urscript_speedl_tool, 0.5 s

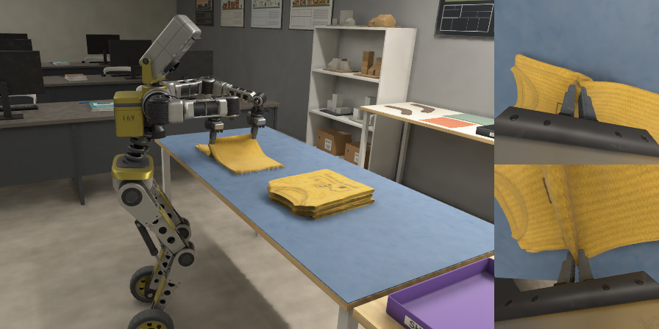R -160 560 1991, -12 97 21, 48 24 -84, 8. L 48 560 2109, -11 97 21, 48 24 -84, 8. Base. Camera 646, 1 32 95, 100 -3 0

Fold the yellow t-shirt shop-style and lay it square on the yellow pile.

speedl(in_tool([-0.001, -0.081, -0.119, 0.12, 0.00, 0.00]), a=5) # right
rq_move(237) # right
speedl(in_tool([0.000, -0.080, -0.120, 0.12, 0.00, 0.00]), a=5) # left
rq_move(237) # left
set_base([0.000, 0.000, 0.000])
